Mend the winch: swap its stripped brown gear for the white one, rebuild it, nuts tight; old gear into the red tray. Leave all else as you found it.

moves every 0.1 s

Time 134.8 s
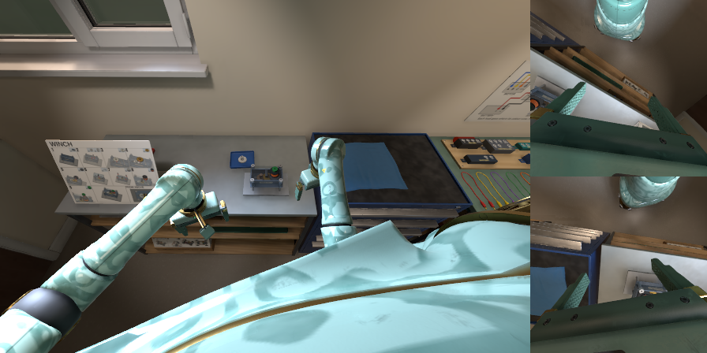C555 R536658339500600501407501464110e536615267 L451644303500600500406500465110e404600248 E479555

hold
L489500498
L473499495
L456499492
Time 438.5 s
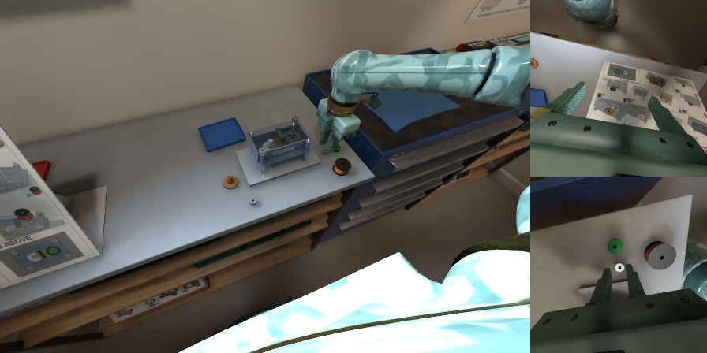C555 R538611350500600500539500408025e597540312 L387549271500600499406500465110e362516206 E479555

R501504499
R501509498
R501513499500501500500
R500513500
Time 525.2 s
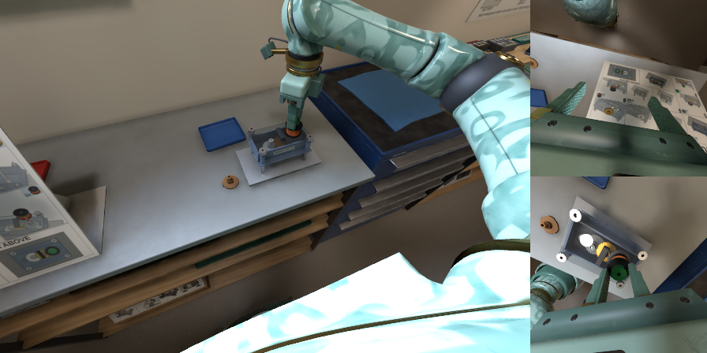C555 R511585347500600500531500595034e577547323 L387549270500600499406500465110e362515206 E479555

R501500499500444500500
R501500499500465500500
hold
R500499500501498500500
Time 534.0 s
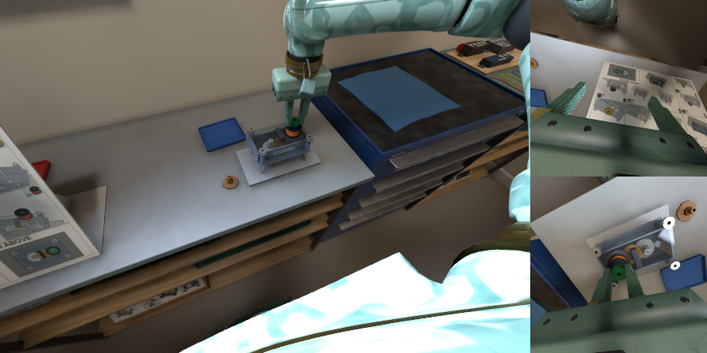C555 R511586347500600500403500478023e577520321 L387549271500600499406500465110e362516206 E479555

R500499500500560500500e494481496
R500499500500560500500
R500500500500560500500
R500499500500556500500
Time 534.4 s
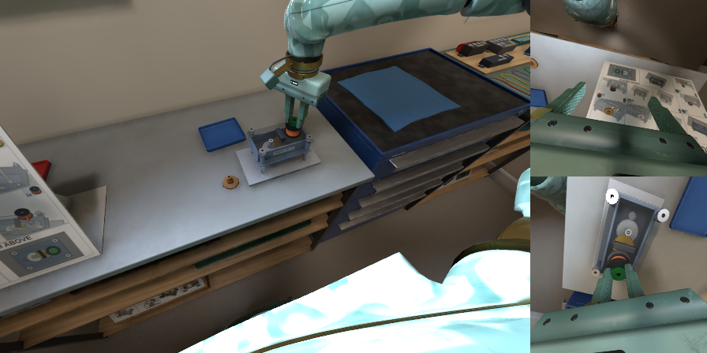C555 R511586347500600500428500570023e575513319 L387549271500600499406500465110e362516206 E479555

R500499500500536500500
hold
hold
hold
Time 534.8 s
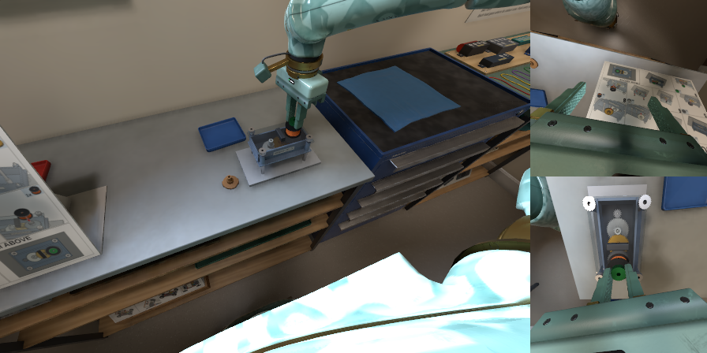C555 R511586347500600500445500583023e573510319 L387549271500600499406500465110e362516206 E479555

R500499500500475500511
R500499500500450500500
R501500500500440500500
R501500499500440500500
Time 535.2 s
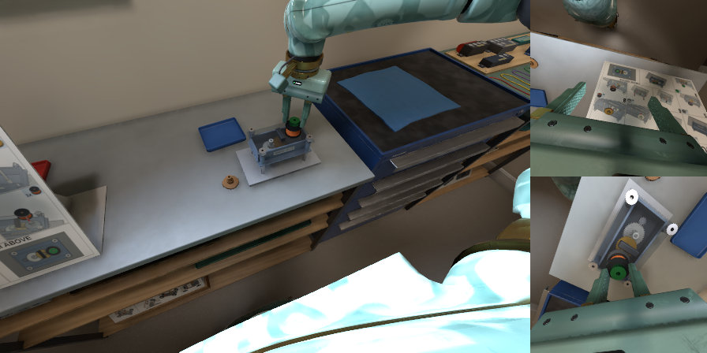C555 R511586348500600500408500539034e576515320 L387549271500600499406500465110e362516206 E479555

R500500499500440500500
R500500499500440500500
R500500500500440500500
R500500500500440500500
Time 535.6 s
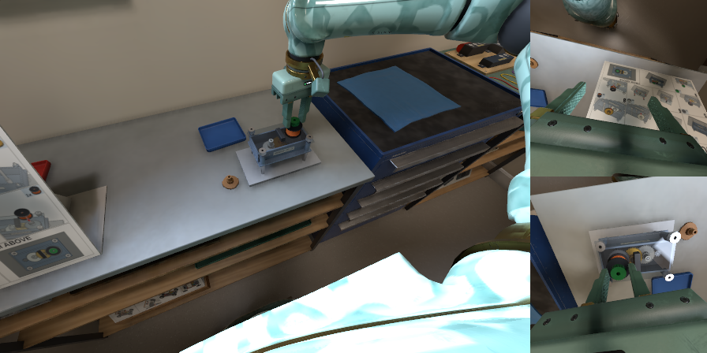C555 R511586348500600500417500444034e577522321 L387549271500600499406500465110e362516206 E479555

R501500499500440500500
R501500499500440500500
R500500499500440500500
R500500500501440500500
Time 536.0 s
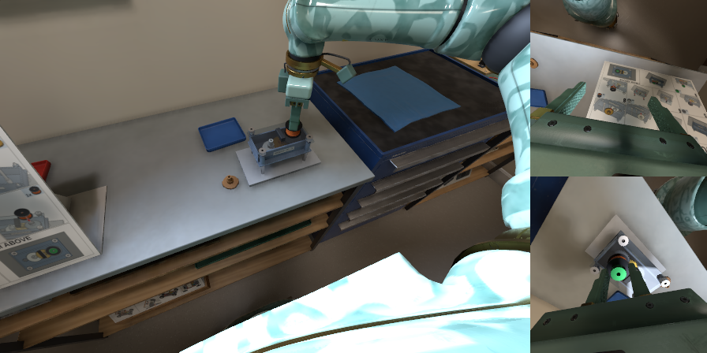C555 R511586347500600499481499402034e578529322 L387549271500600499406500465110e362516206 E479555

R500500500501440500500
R500500500500440500500
R500500499500440499500e500509501
R500500499500440500500
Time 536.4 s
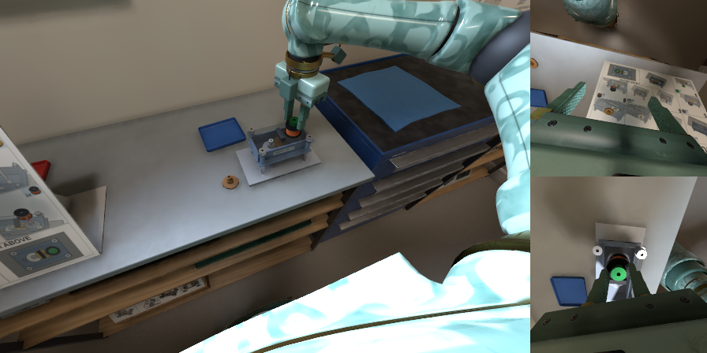C555 R511586347500600500573500431034e578534322 L387549270500600499406500465110e362515206 E479555

R500499500500441500500
R501499500500441500500
R500500499500440500500
R500500499500439500500
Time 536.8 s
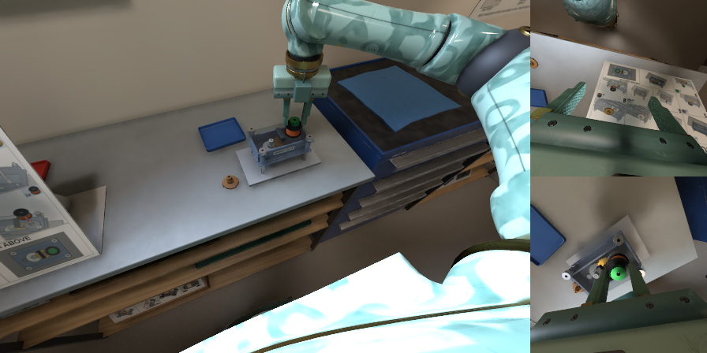C555 R511586348500600500599500513034e578539323 L387549270500600499406500465110e362515206 E479555

R500500500500440500500
R500500500500440500500
R500500499500440500500
R500500499500440500500
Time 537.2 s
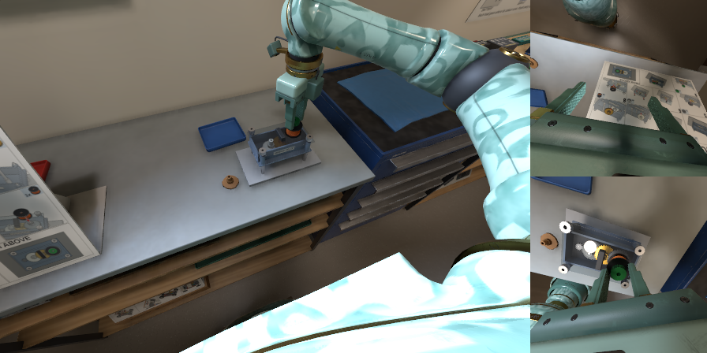C555 R511586348501600500552500585034e577546323 L387549270500600499406500465110e362515206 E479555

R500499500500440500500
R500499500500444500500
R500500499500465500500
R500500499
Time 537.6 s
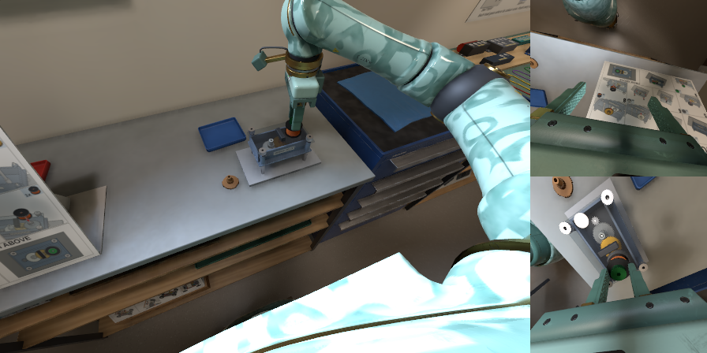C555 R511586348500600500490500600034e576551323 L387549270500600499406500465110e362515206 E479555

hold
R501499500500500500500
hold
hold
R500500499500525500483
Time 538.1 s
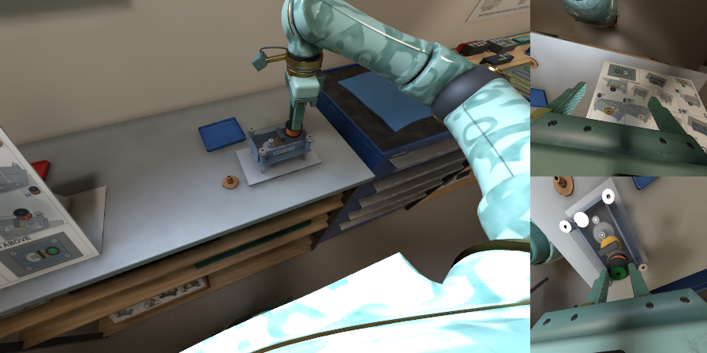C555 R511586348500600500490500599034e576551323 L387549270500600499406500465110e362515206 E479555

R500500499500550501500
R500499499500560501500
R500499500500560500500
R500499500500560500500
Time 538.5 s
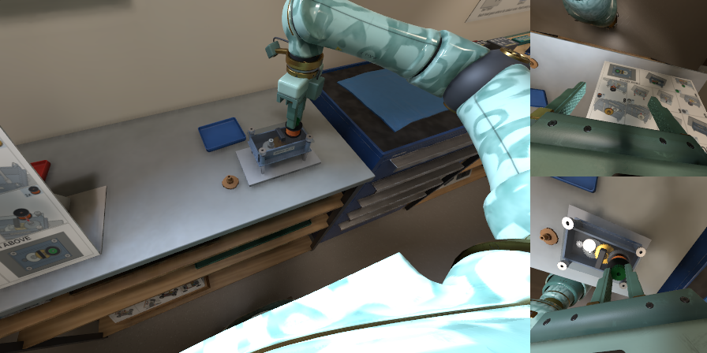C555 R511586348500600500564500577023e577545323 L387549270500600499406500465110e362515206 E479555

R500499500500560500492
R500499500500560500500
R500499500500560500500
R500499500500560500500
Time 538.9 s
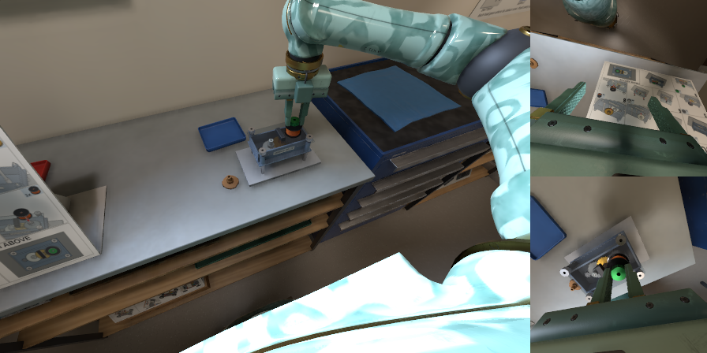C555 R511586348500600500600500498023e578538323 L387549270500600499406500465110e362515206 E479555

R500499500500560500500
R500499500500560500500
R500499500500560500500
R500499500500560500500
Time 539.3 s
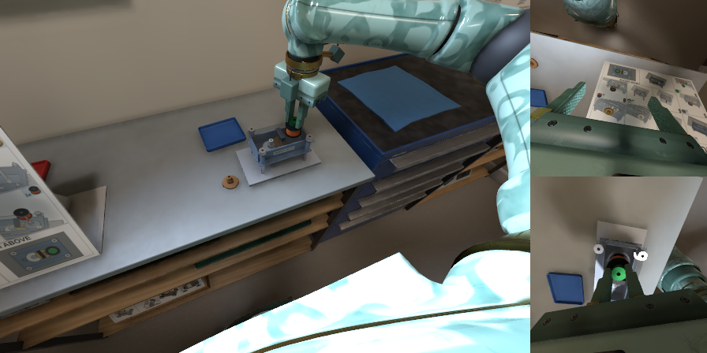C555 R511586348500600500561500421023e578533322 L387549270500600499406500465110e362515206 E479555

R500499500500560500500
R500499500500560500500
R500499499500560500500
R500499499500560500500
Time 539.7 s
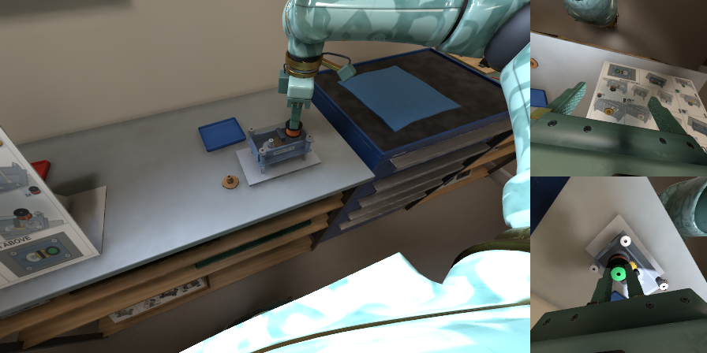C555 R511586347500600500488500401023e578527322 L387549270500600499406500465110e362515206 E479555

R500499499500560500500
R500499499500560500500
R500500499500560500500
R500500499500560500500
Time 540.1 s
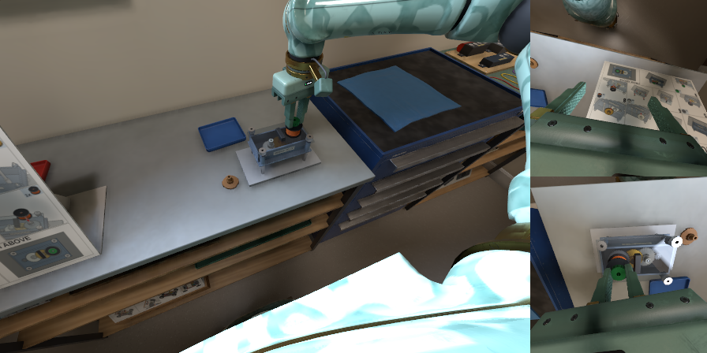C555 R511586347500600500415500447023e577521321 L387549270500600499406500465110e362515206 E479555

R500500499500560500500
R500500499500560500500
R500500499500560500500
R500500499500560500500
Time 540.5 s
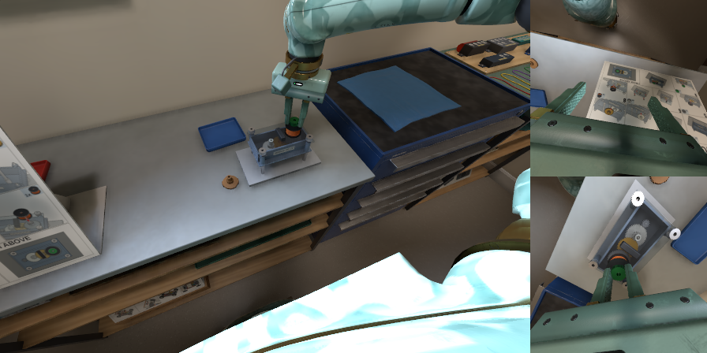C555 R511586347500600500410500543023e575515320 L387549270500600499406500465110e362515206 E479555

R500500499500556500500
R500500499500536500500
hold
R500500499500502500500
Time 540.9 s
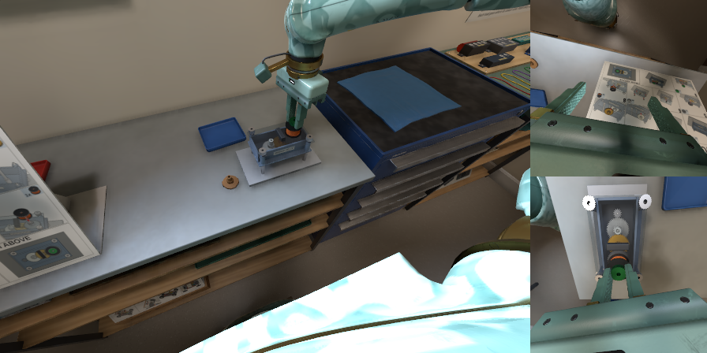C555 R511586347500600500445500583023e574511319 L387549270500600499406500465110e362515206 E479555

hold
hold
R500500499500475500511
R500500499500450500500
R500499500500440500500
